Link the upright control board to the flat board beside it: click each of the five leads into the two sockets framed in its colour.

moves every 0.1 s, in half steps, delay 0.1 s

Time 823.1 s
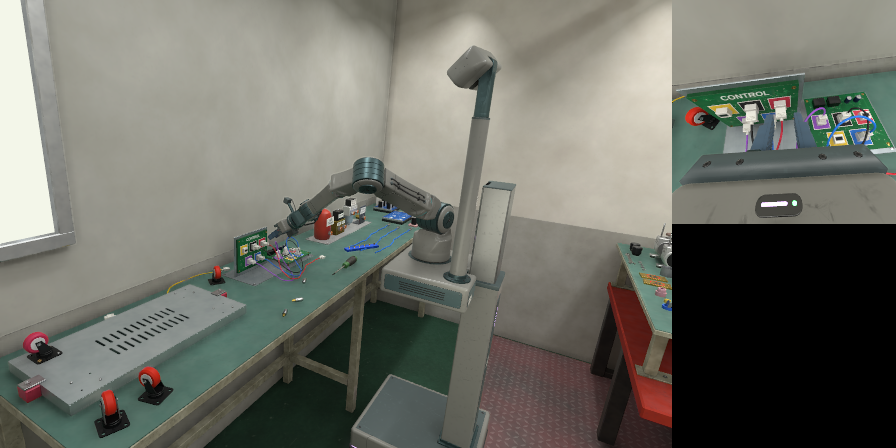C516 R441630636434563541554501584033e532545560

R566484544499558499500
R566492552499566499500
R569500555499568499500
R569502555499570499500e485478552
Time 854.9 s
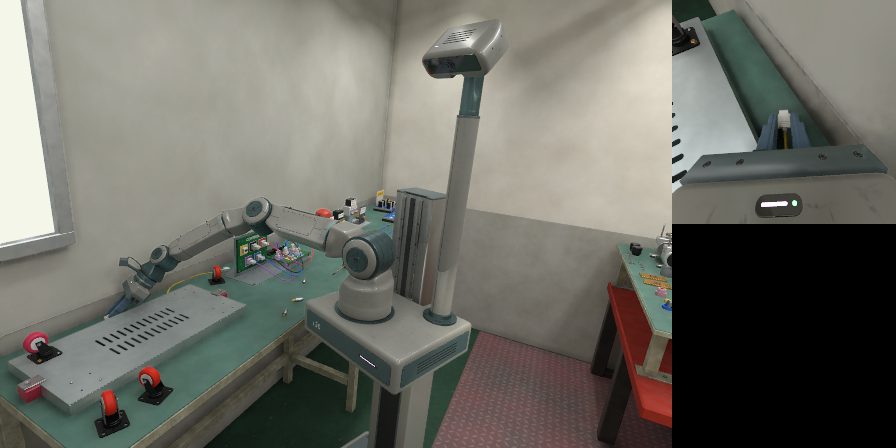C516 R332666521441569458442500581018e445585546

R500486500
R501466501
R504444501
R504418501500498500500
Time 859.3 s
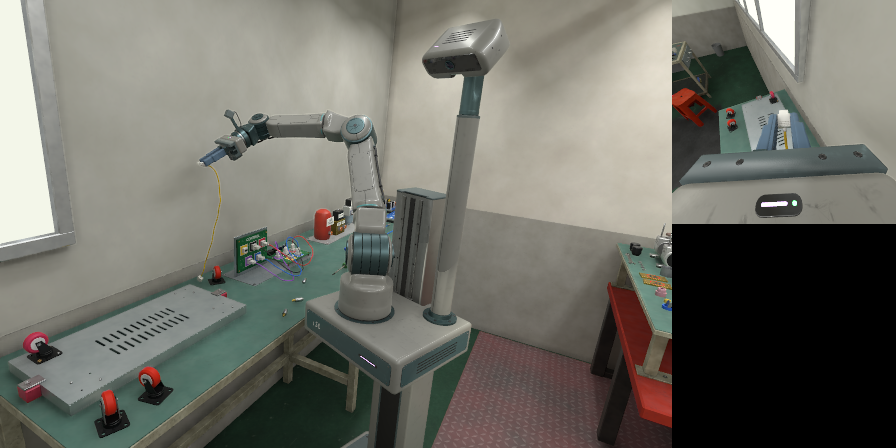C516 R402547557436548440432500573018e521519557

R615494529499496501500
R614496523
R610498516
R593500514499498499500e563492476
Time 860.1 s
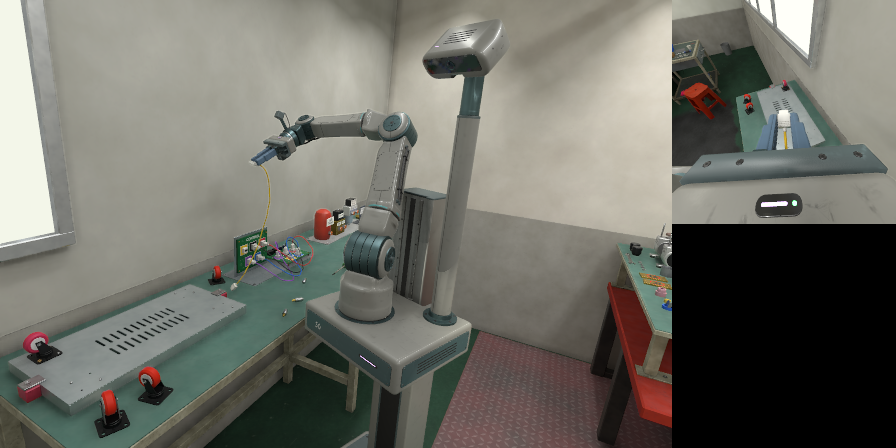C516 R436546564437547438430500572018e545516549

hold
hold
hold
hold
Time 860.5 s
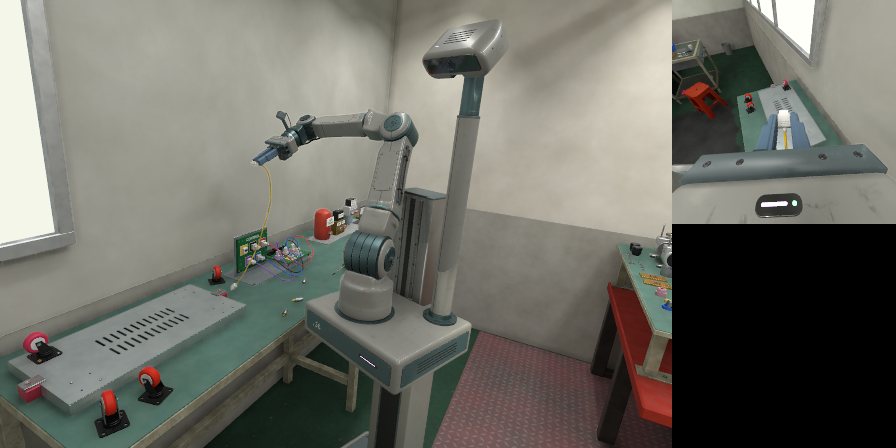C516 R437546565437547438430500572018e546516549

hold
Re485484481
Re469468463
Re460462455
Re458468457
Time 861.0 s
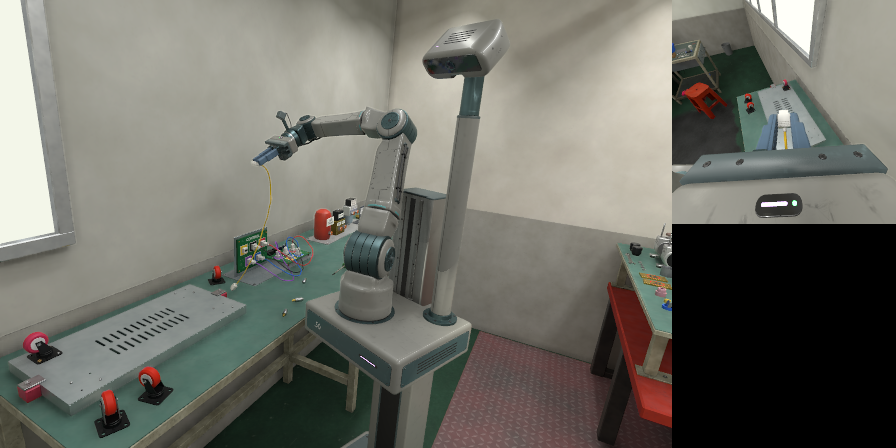C516 R437546565437547438430500572018e541511543

Re459472459
Re459476462
R500500500501500499500e459478465
Re460484469
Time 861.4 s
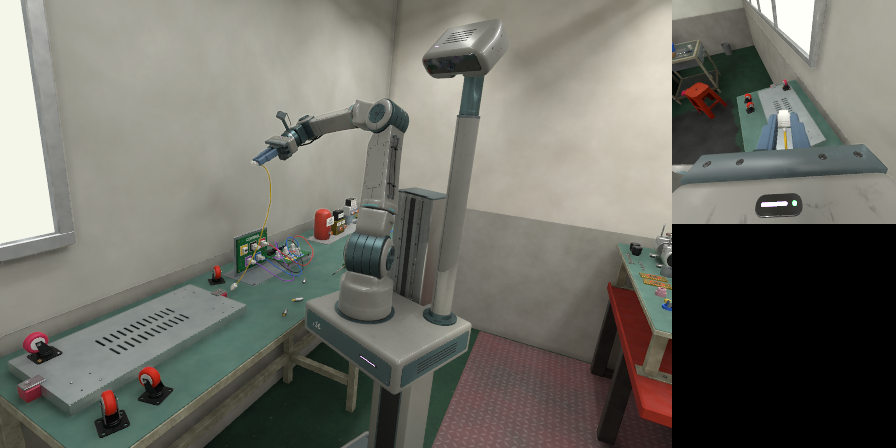C516 R436546565437547438430500572018e532506535

Re463486472
R500498500e468490476
R501498499e469490477
Re471492479
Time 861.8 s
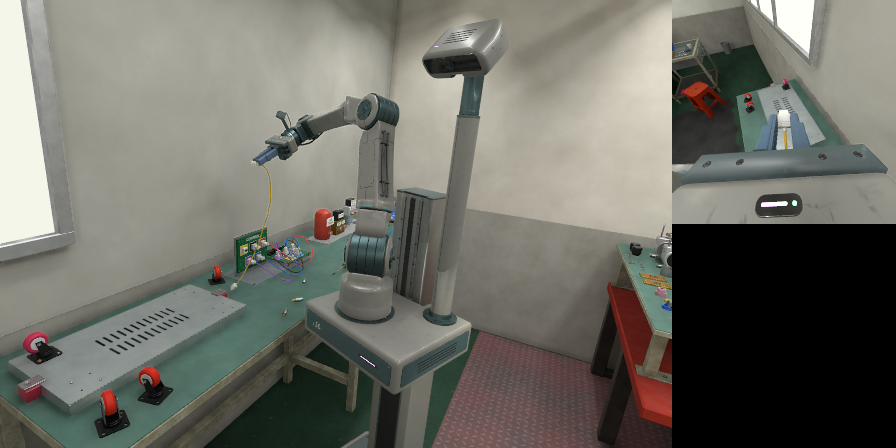C516 R436546565437547438430500572018e525504530

Re472494483
R500500500e474496484
R500502503500502500500e481498488
R500506503
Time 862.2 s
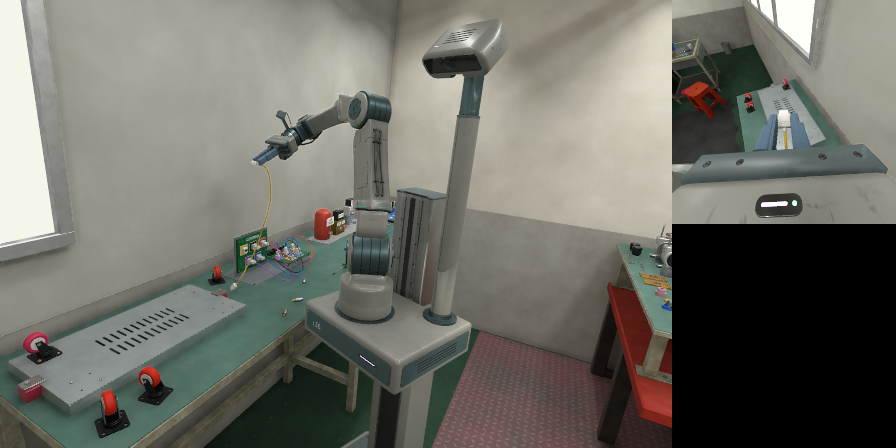C516 R437546565437547438430500572018e520503527

R500518506501508499500
R499534513503514497500
R498556520505524494500
R497578527505532491500
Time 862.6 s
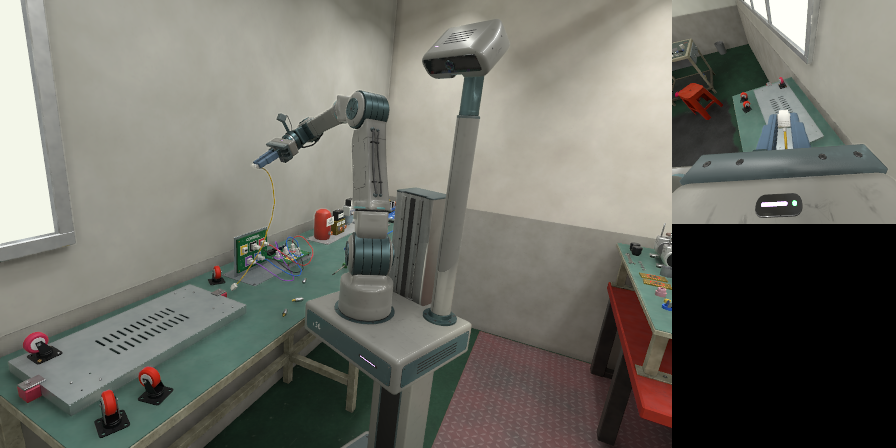C516 R436551566433549444436500577018e520502525

R496594537507540490500
R496606545505544488500
R497610554505548488500
R497610560504550490500
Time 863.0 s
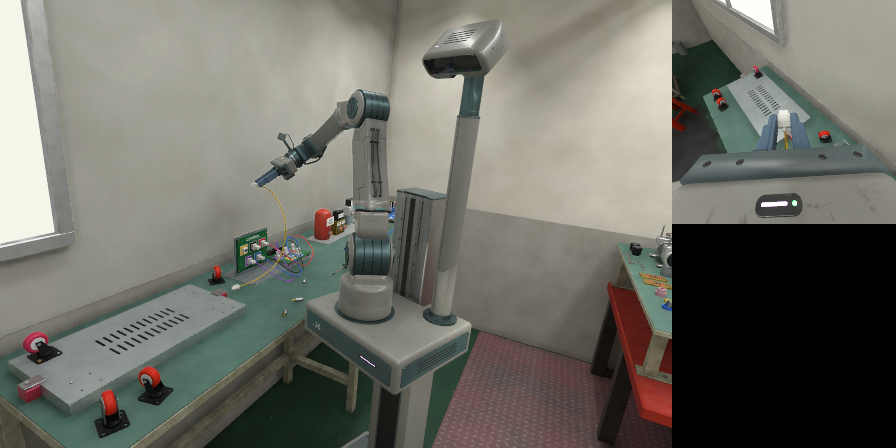C516 R435571574424555466460501592018e519502525

R497608562504552490500e498508526
R496608564502552489500e496512537
R496606567501550490500e491518546
R493606564501548490500e485526554
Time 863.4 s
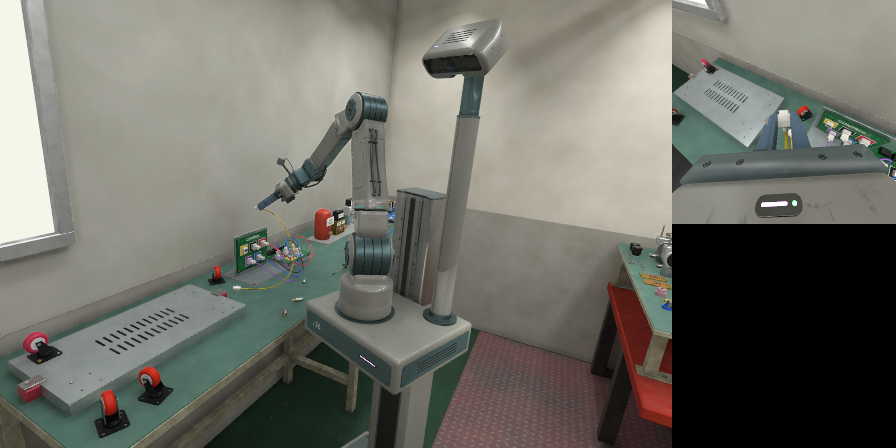C516 R434593587421561495495501600018e518505532

R489606563501546490500
R487604561500544492500
R483604560498540493500
R480602555498534493500
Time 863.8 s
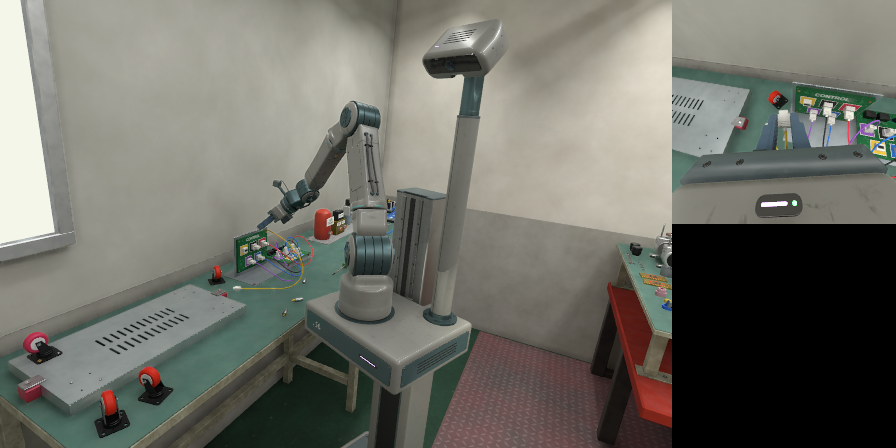C516 R431615600427566520527501596018e514513546

R478594548498528493500
R476582541500522494500
R475564534500514497500
R476548524501508499500
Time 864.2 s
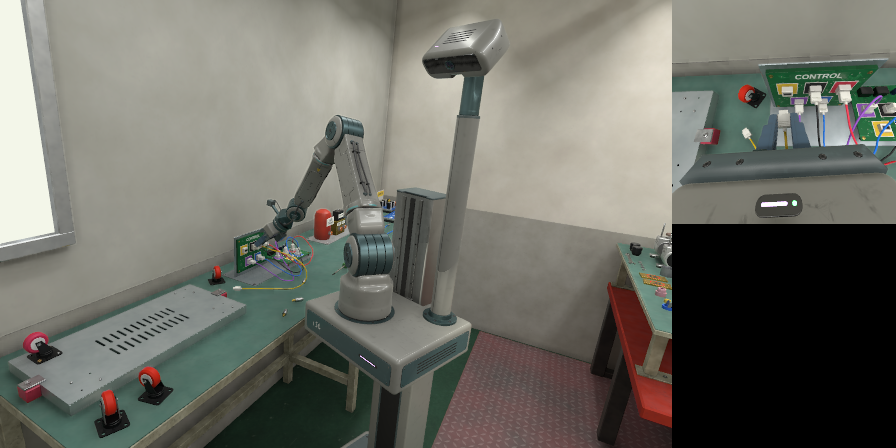C516 R426634609435570531544500590018e501523555

R482530516
R486516509
R490506505
R494502503
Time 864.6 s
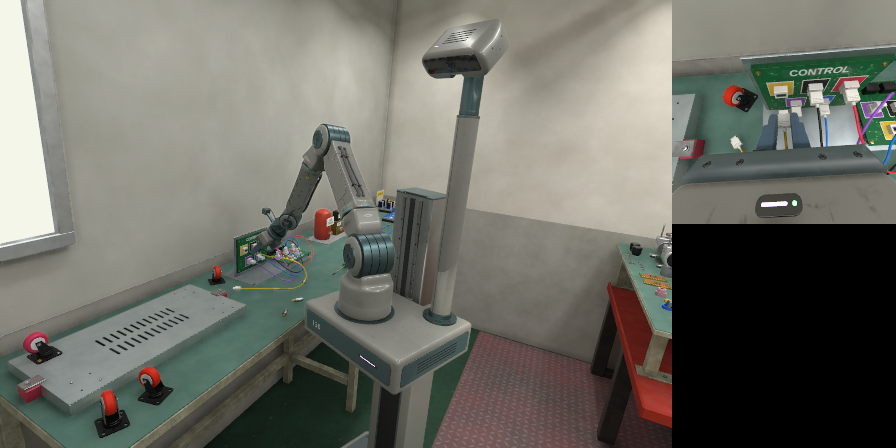C516 R423640612436570533546500589018e496526557

hold
hold
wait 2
R497500500
R492500503499502501500
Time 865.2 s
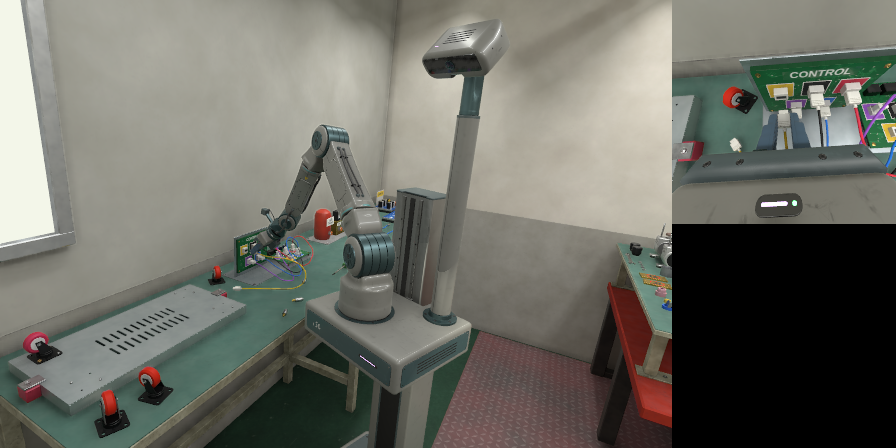C516 R422640613436570533546500589018e495527557

R486498506
R482498508
R482498508500502500500
R480498507
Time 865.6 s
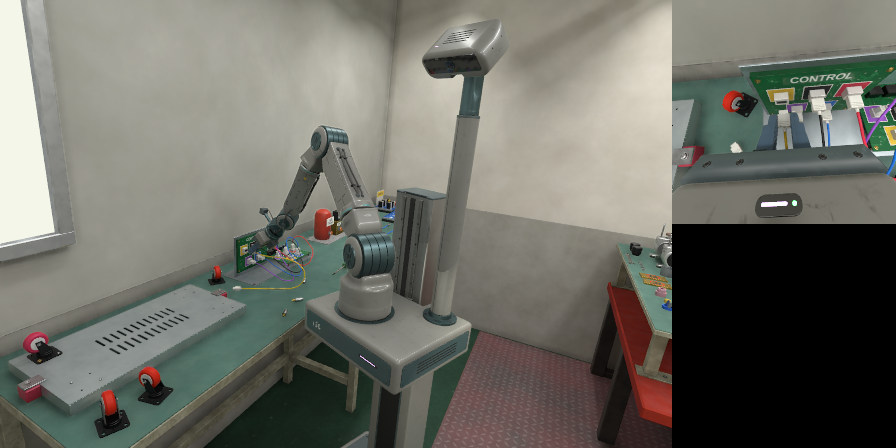C516 R419640614436569533547501588018e494528558

R482498508
R481498509e502510513
R479500511e502512513
R474500514500500503500
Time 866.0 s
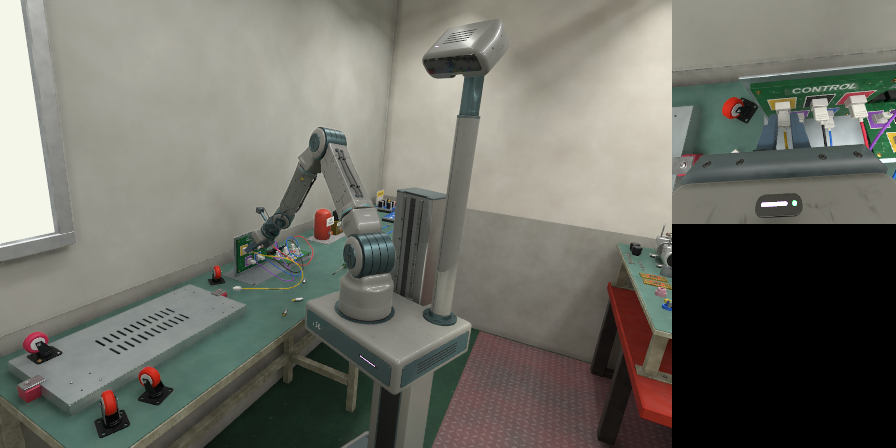C516 R417640615437570534548501588018e494529559

R468500520
R475500515
R474498517
hold
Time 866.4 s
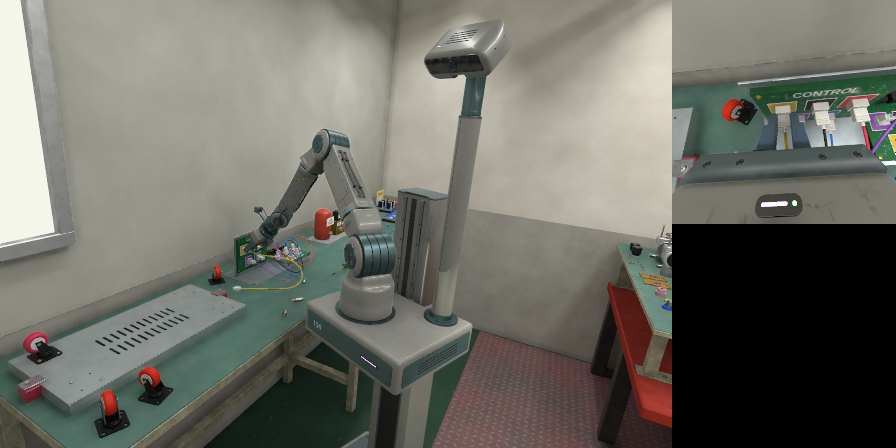C516 R415640616438571533548501588018e495530561

R477498514
R482498511
R490498508
R497498503
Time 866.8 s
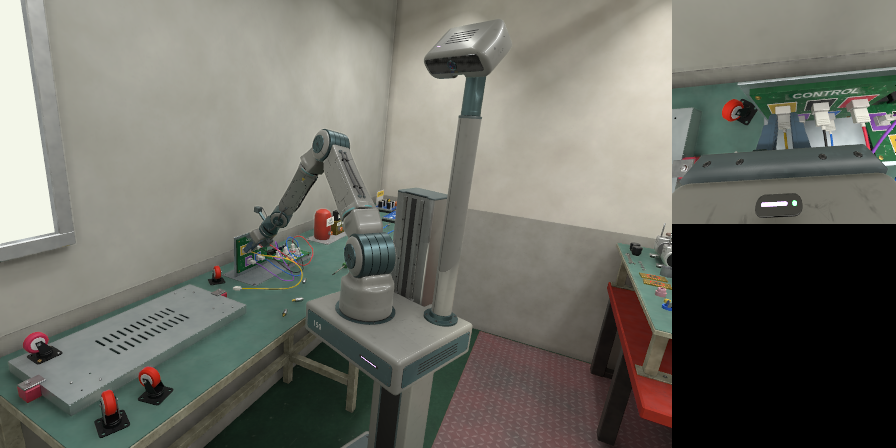C516 R415640616438571533548501588018e495530560

R503498500
R503498497
R503498497
hold
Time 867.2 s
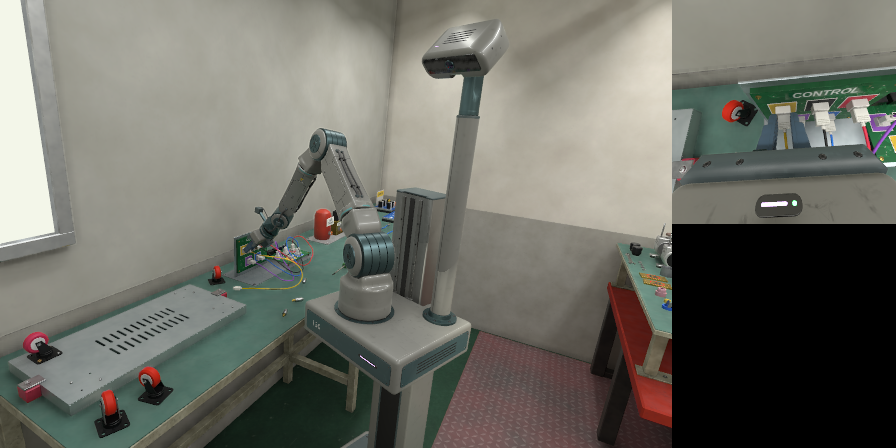C516 R415640616436569534548501588018e494529559

hold
hold
hold
hold
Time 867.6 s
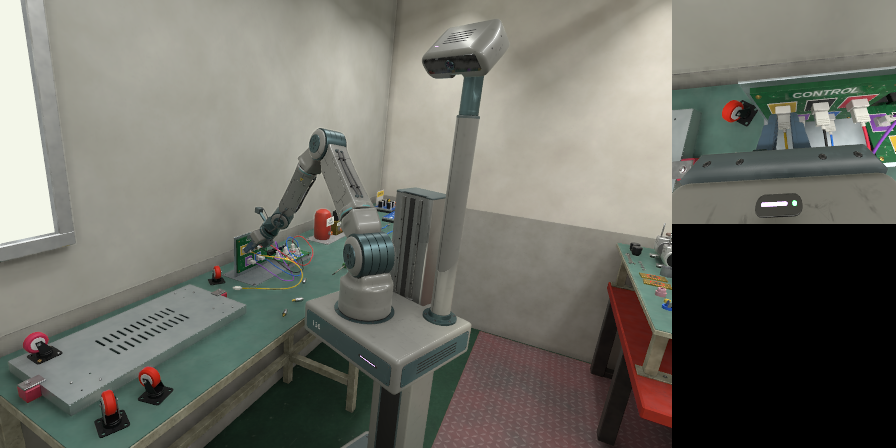C516 R415640616436569534548501588018e494529559

hold
hold
hold
hold
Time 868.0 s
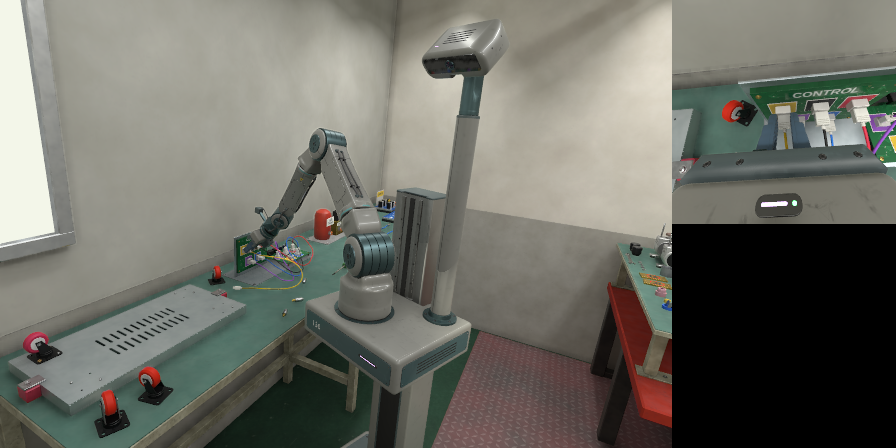C516 R415640616436569534548501588018e494529559

hold
hold
hold
hold
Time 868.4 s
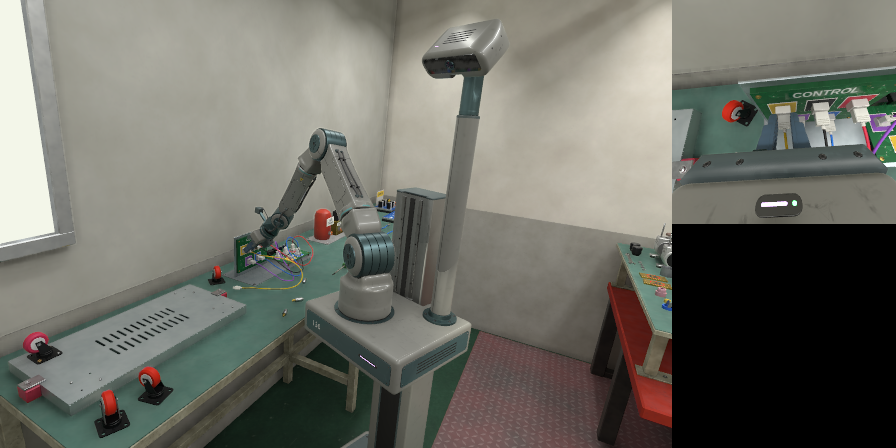C516 R415640616436569534548501588018e494529559

hold
hold
hold
hold
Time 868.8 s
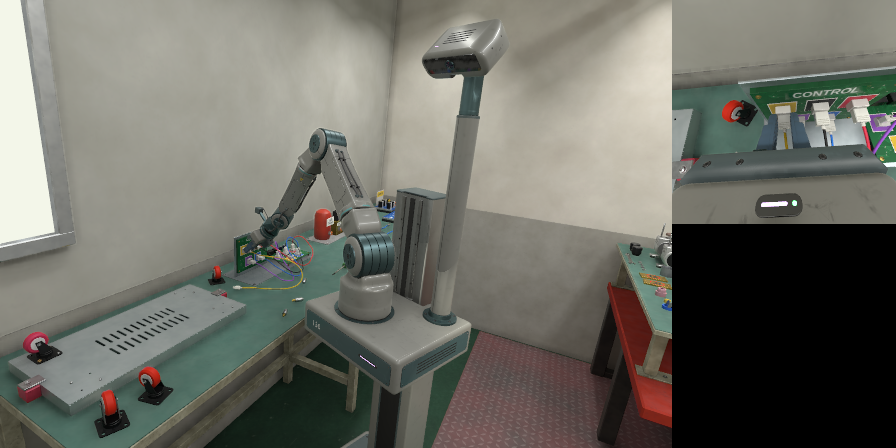C516 R415640616436569534548501588018e494529559

hold
hold
hold
hold
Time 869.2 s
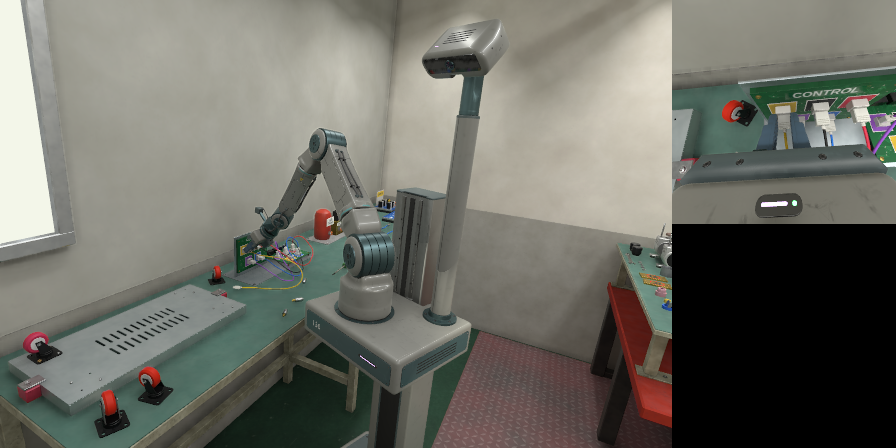C516 R415640616436569534548501588018e494529559

hold
hold
hold
hold
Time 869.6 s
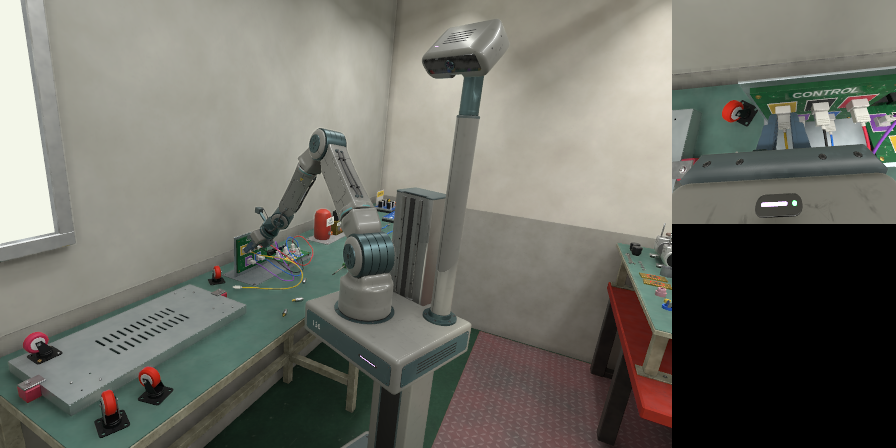C516 R415640616436569534548501588018e494529559

R504498498500500500510
hold
hold
R500500500
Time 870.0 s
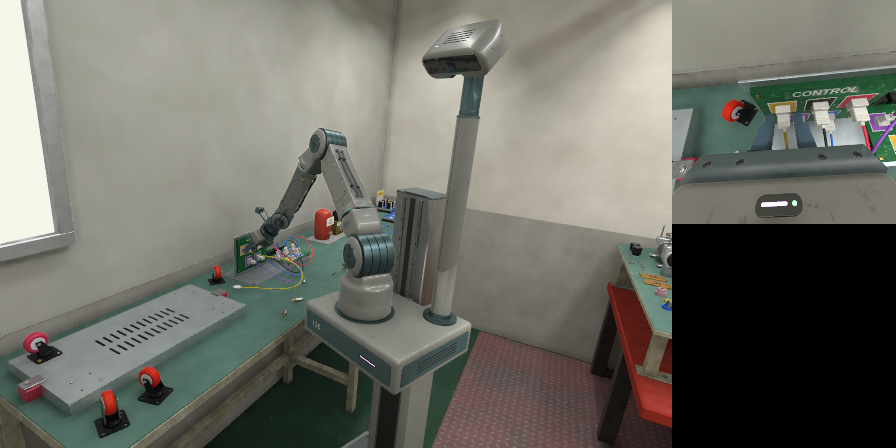C516 R416640616436569534548501588028e494529559

hold
hold
hold
hold
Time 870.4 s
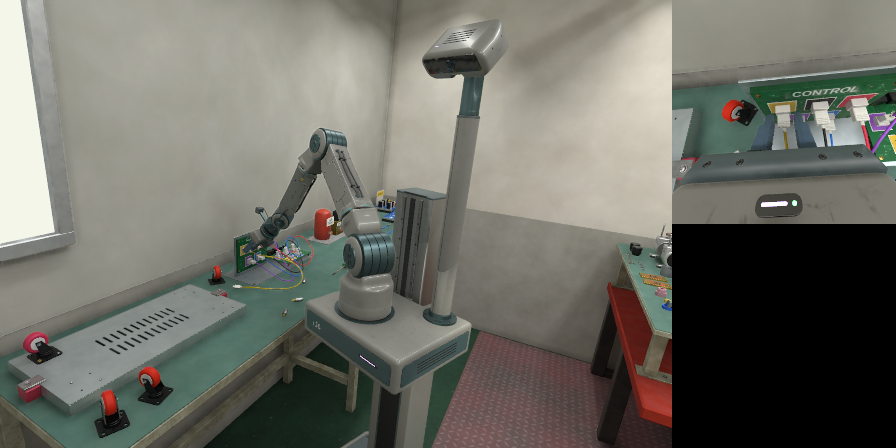C516 R416640616436569534548501588028e494529559

hold
hold
hold
hold
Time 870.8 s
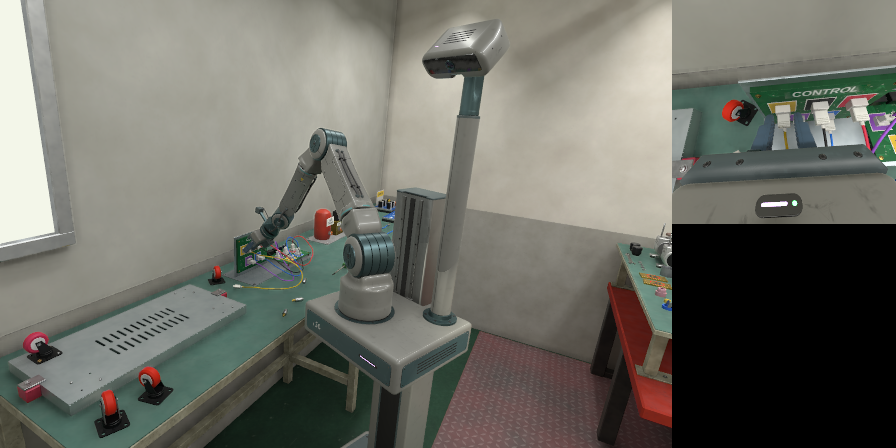C516 R416640616436569534548501588028e494529559

hold
hold
hold
hold
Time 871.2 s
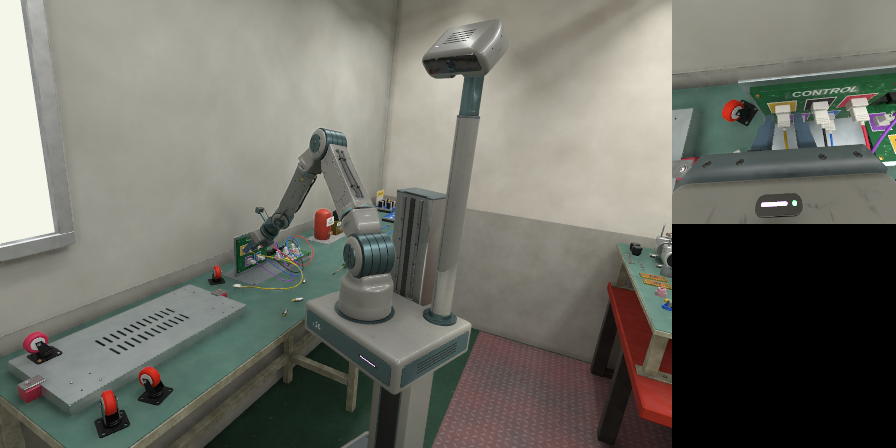C516 R416640616436569534548501588028e494529559

hold
hold
hold
hold
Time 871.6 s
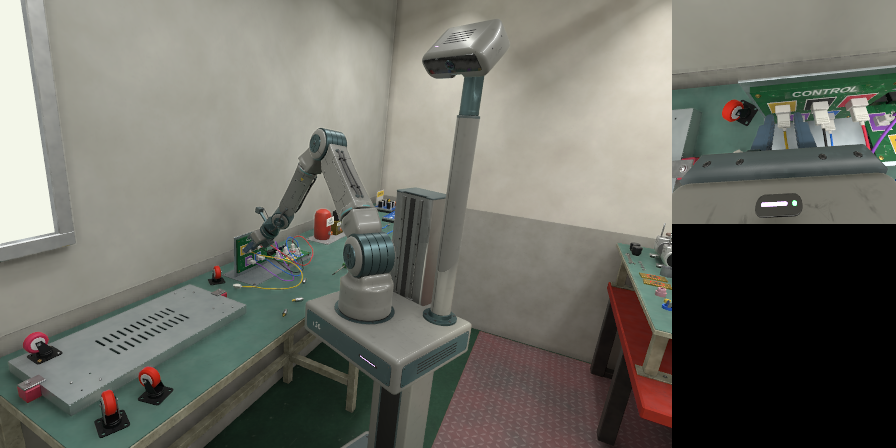C516 R416640616436569534548501588028e494529559

hold
hold
hold
hold
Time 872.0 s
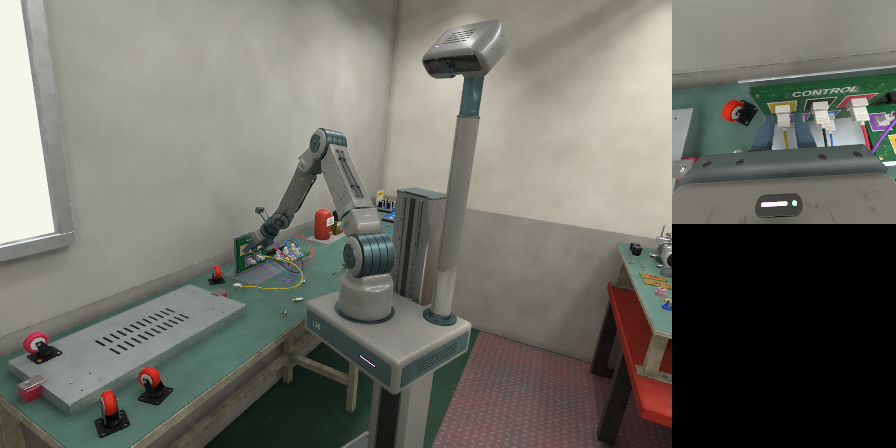C516 R416640616436569534548501588028e494529559

hold
hold
hold
hold
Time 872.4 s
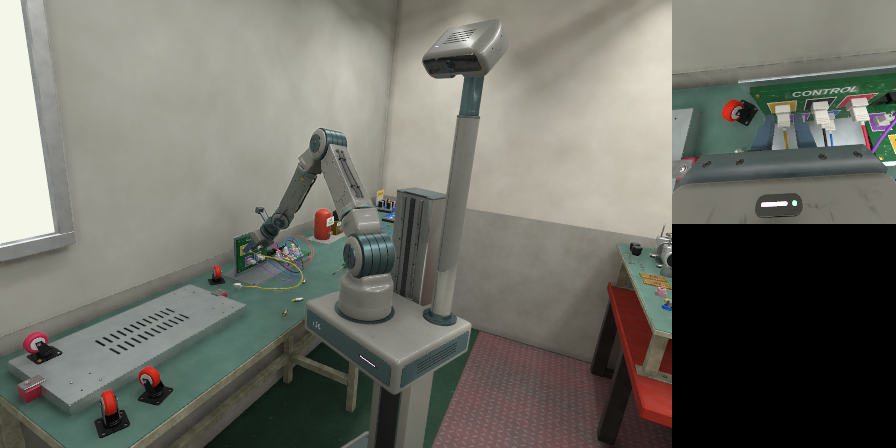C516 R416640616436569534548501588028e494529559

hold
hold
hold
hold
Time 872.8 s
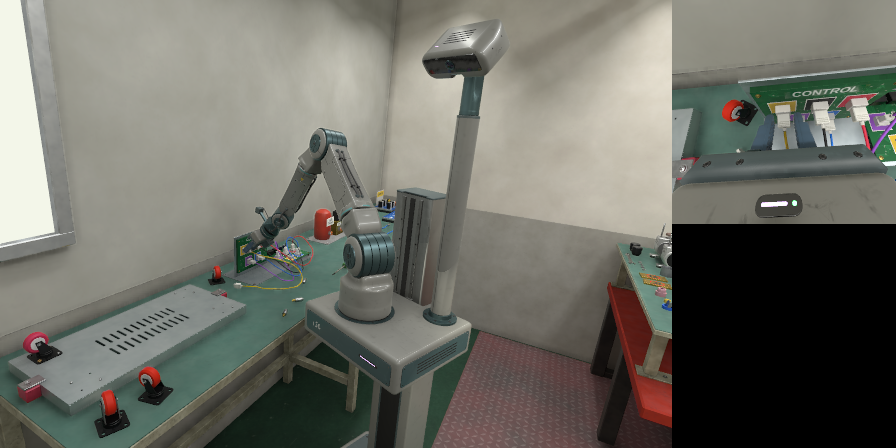C516 R416640616436569534548501588028e494529559

hold
hold
hold
R501498499
R506492497
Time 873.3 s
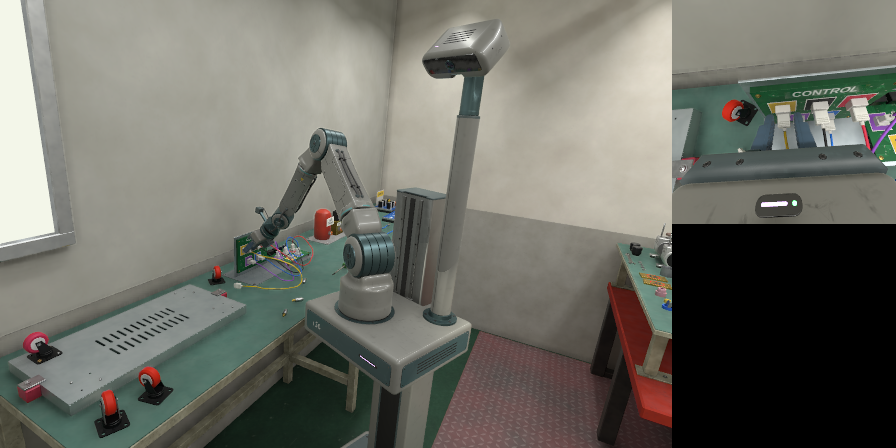C516 R416640616436569534548501588028e494529559

R514482491
R522470485501498501500
R524458473502492504500
R521450462503486508503
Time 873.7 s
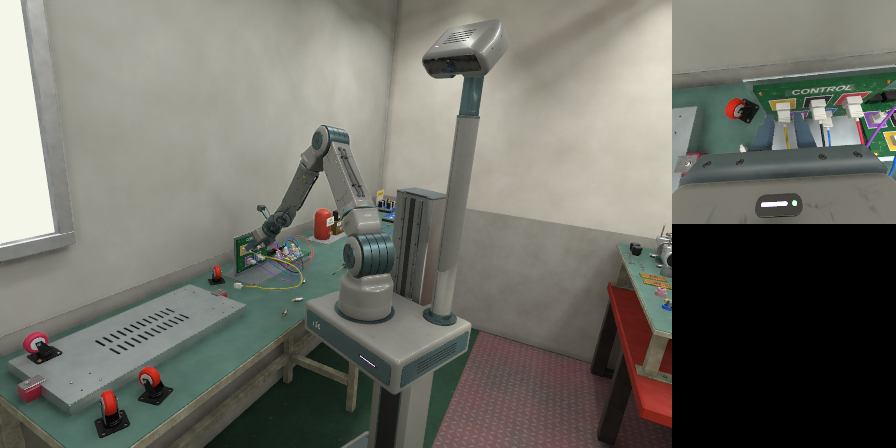C516 R419635614435568534547501588028e499524556

R512454448506478517500
R497466435508468524500
R485488427510460528500e525510520
R480510427510456531500
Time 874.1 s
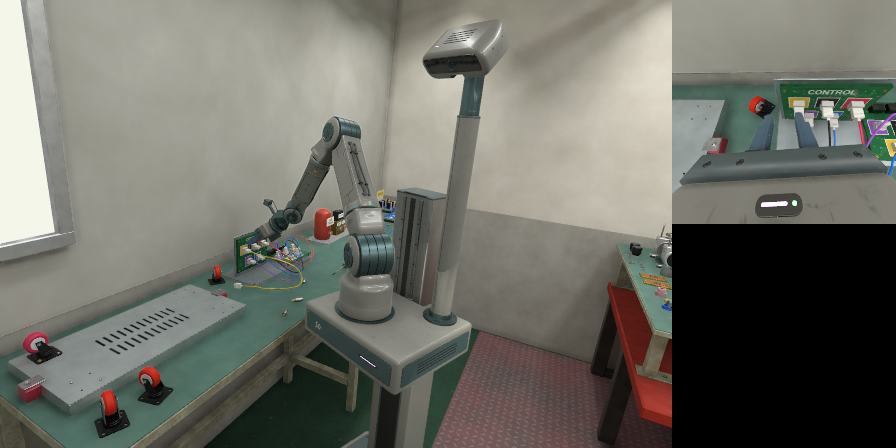C516 R421627602422558524530501595031e505521555

R479540434507462528500
R479564449504470522500
R482582467502480515500
R484588482500488508500e482586562
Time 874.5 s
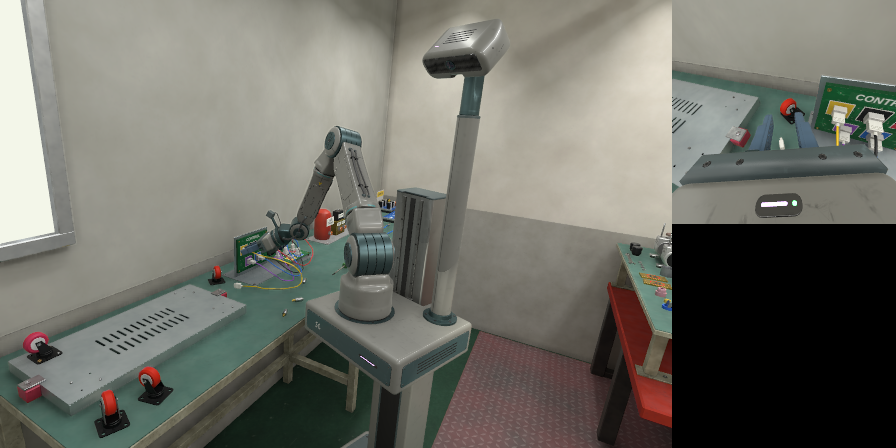C516 R417636590409542505506500600031e503534567

R487584491500494503500
R489570498
R493548499
R496530502
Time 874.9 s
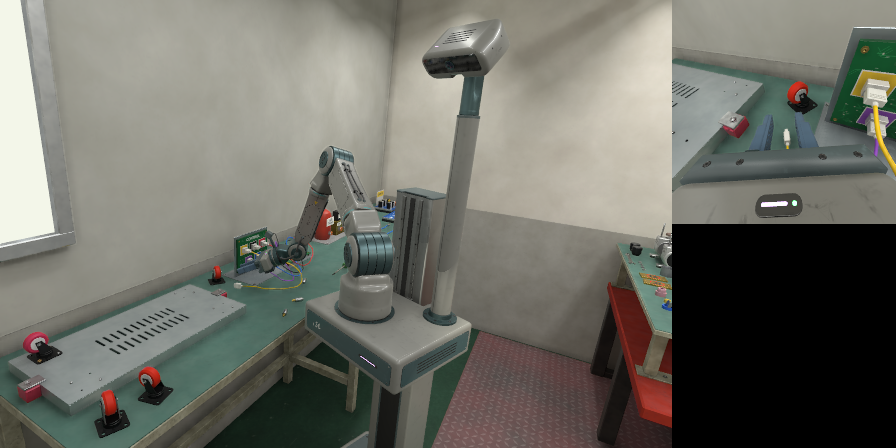C516 R414652588408539502502500600031e500547575

R499516501
hold
hold
hold
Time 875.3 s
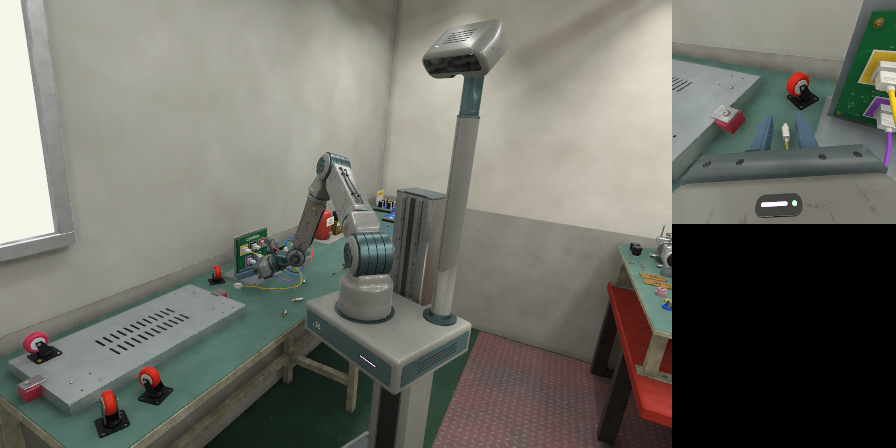C516 R414655588408539502502500600031e499549576

hold
R499504499500500500494
R497512500500498500500
R494526500
R494536500500496500500
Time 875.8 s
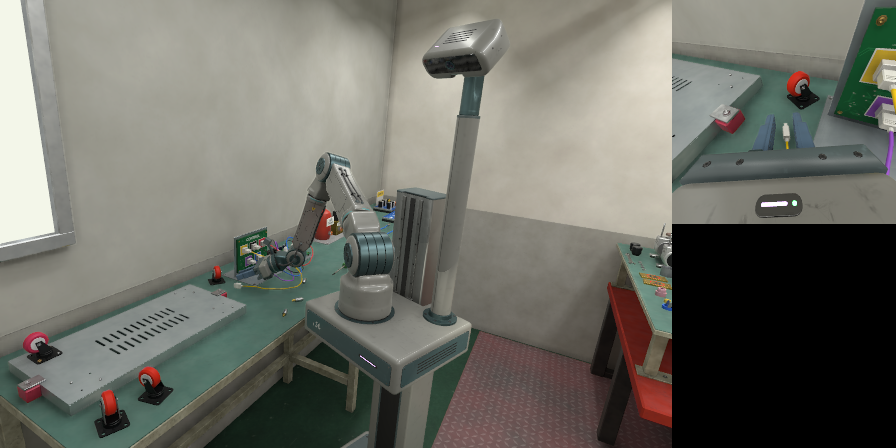C516 R413656588408539501502500600025e498552577

R494538500
R496532502
R497520500
R500512500
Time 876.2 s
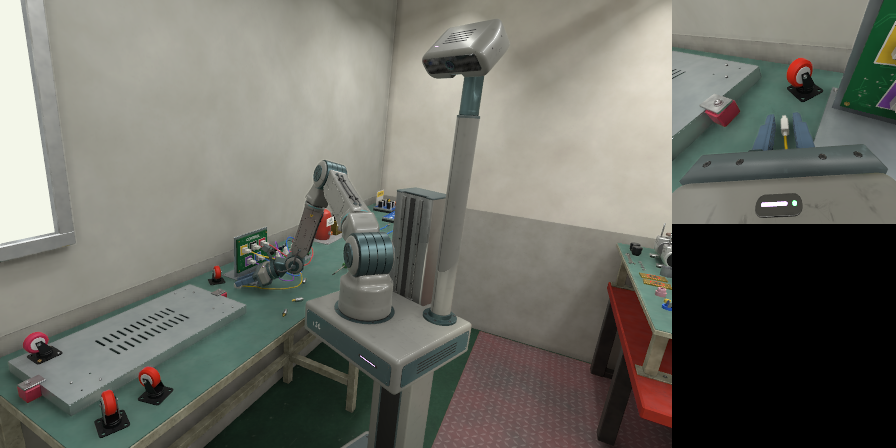C516 R412664588408539500500500600025e496558579

hold
hold
R500500500500500500475
hold
